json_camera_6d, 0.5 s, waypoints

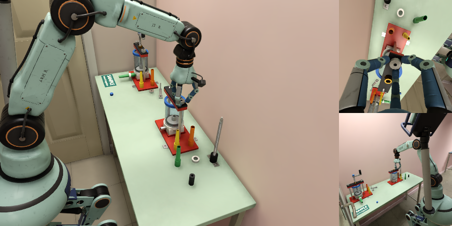R 46 -50 942, -4 80 60, -98 7 -17, 31, tips 0 -23 146, 20 12 146, -20 12 146. Base. Camera 741, 3 -80 -60
{"arm": {"position": [0.046, -0.050, 0.942], "rotation": [0.177, 0.597, -0.782, -0.983, 0.075, -0.165], "gripper": 0.031, "thumb": [0.000, -0.023, 0.146], "index": [0.020, 0.012, 0.146], "middle": [-0.020, 0.012, 0.146]}, "base": [0.000, 0.000, 0.000]}

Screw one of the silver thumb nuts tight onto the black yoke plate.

{"arm": {"position": [0.046, -0.050, 0.942], "rotation": [0.173, 0.598, -0.783, -0.984, 0.073, -0.162], "gripper": 0.021, "thumb": [0.000, -0.018, 0.146], "index": [0.017, 0.009, 0.146], "middle": [-0.016, 0.010, 0.146]}, "base": [0.000, 0.000, 0.000]}
